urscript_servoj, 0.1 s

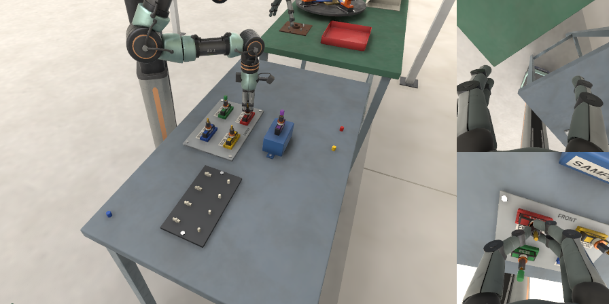R joints -38 5 126 4 -87 111, 212 -252 886, 1 0 -100, -30 -95 0, 2, tips 0 -9 145, 12 9 146, -12 10 146. L joints 19 4 93 4 -111 108, 509 259 994, 0 0 -100, 31 -95 0, 126, tips 0 75 145, 12 -74 147, -12 -74 147. Torso joints 885. Base. Camera -38 -1091 1512, 15 70 -70, 98 -21 0
servoj([-0.6684, 0.0925, 2.1958, 0.0714, -1.5186, 1.9313]) # right
rq_move(251) # right
set_thumb([0.000, -0.009, 0.145]) # right
set_index([0.012, 0.009, 0.146]) # right
set_middle([-0.012, 0.010, 0.146]) # right
servoj([0.3318, 0.0616, 1.6149, 0.0624, -1.9421, 1.8934]) # left
rq_move(0) # left
set_thumb([0.000, 0.075, 0.145]) # left
set_index([0.012, -0.074, 0.147]) # left
set_middle([-0.012, -0.074, 0.147]) # left
set_torso([0.885])
set_base([0.000, 0.000, 0.0000])

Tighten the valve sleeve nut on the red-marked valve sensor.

servoj([-0.6658, 0.0938, 2.1927, 0.0700, -1.5202, 2.4248]) # right
rq_move(255) # right
set_thumb([0.000, 0.000, 0.141]) # right
set_index([0.012, 0.002, 0.143]) # right
set_middle([-0.012, 0.003, 0.143]) # right
servoj([0.3314, 0.0611, 1.6160, 0.0619, -1.9427, 1.8934]) # left
set_base([0.000, 0.000, -0.0003])
